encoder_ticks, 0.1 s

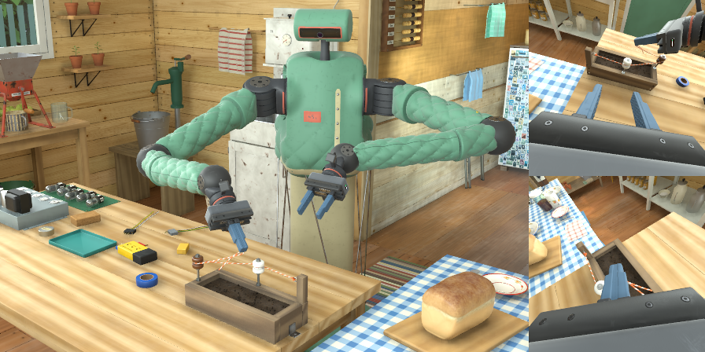R joints 68 40 -64 82 -114 45 7, 1054 -213 177, 68 43 -59, 53 -85 0, 0. L joints 86 35 -91 107 -143 48 61, 883 -47 212, 72 -45 -53, -53 -85 0, 50. Torso joints 639. Camera 2538 -33 806, -95 -8 -29, -8 100 0
2827,2502,1322,2983,746,2565,2129,0,3025,2441,1008,3266,420,2594,2745,50,639

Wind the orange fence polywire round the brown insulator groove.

2815,2532,1321,3057,716,2590,2181,0,3025,2441,1008,3266,420,2594,2745,50,639
